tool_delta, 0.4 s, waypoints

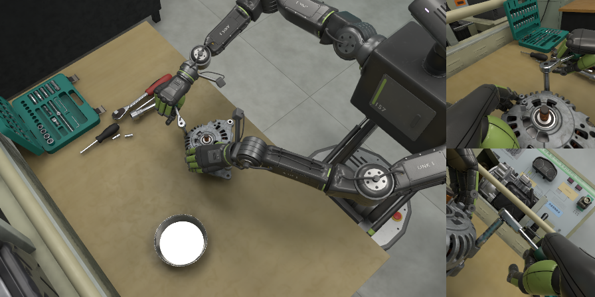R -188 1117 701, -38 81 -45, -45 -59 -67, 0, tips 29 51 118, 20 40 63, 5 40 64, -10 39 60, -21 31 54. L -52 1109 586, -6 88 47, 99 -1 15, 96, tips 24 10 123, 22 -107 123, 1 -99 125, -13 -102 121, -28 -104 102. Camera 1968, -1 88 47, 100 1 0

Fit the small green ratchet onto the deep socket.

R501501504500501498500t501501500i500499500m501501500r501499499l501501499 L499501506498500504487t486484501i500507502m504514500r500500500l500500500
